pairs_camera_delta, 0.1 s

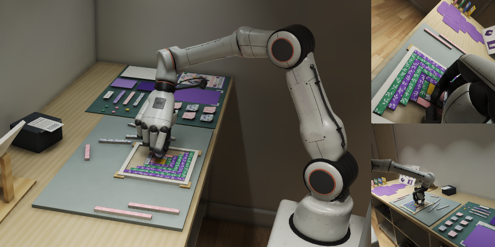R -73 97 1539, -5 90 43, -24 41 -88, 5, tips 24 47 155, 26 82 156, 9 64 89, -14 60 79, -31 59 72. Base. Camera 782, 6 -90 -43

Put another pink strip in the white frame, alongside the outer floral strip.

position x=-1 y=-9 z=-4 rotation rx=+0.0 ry=+0.2 rz=+0.1 grip=+10 thumb thumb_x=+0 thumb_y=-6 thumb_z=+0 index index_x=-1 index_y=+9 index_z=+0 middle middle_x=+0 middle_y=-1 middle_z=+7 ring ring_x=+0 ring_y=-1 ring_z=+4 little little_x=+0 little_y=-2 little_z=+4 | base forward=+0 left=+0 turn_left=+0.0
